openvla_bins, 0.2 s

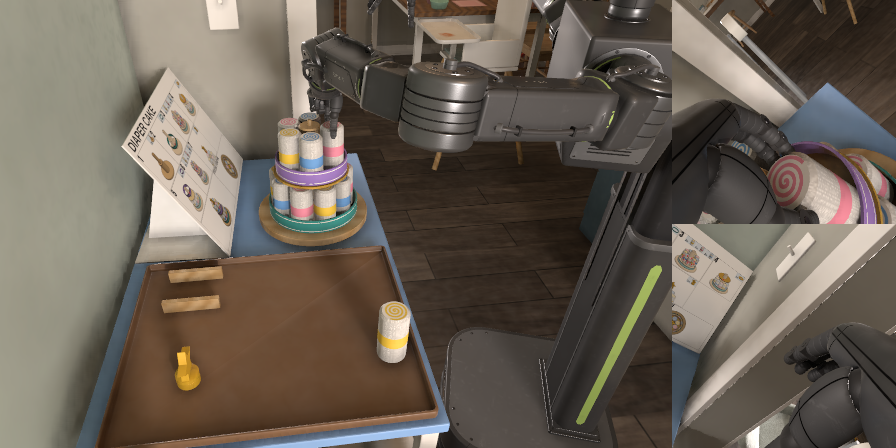R 128 -481 1127, -24 75 61, -94 -33 3, 81, tips 13 -10 103, 18 89 104, 3 89 105, -11 90 102, -24 88 86. L -7 -198 987, 1 80 60, 8 60 -80, 42, tips 12 -12 104, 19 -66 105, 5 -66 105, -9 -36 47, -18 -35 42. Base. Camera 1447, 0 -81 -59

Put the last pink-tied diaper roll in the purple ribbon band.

128 128 128 128 128 128 255 128 128 128 128 128 128 128 128 128 128 128 128 128 128 128 127 131 129 128 128 128 86 128 128 128 128 128 128 128 128 128 128 128 128 128 128 128 128 128 128
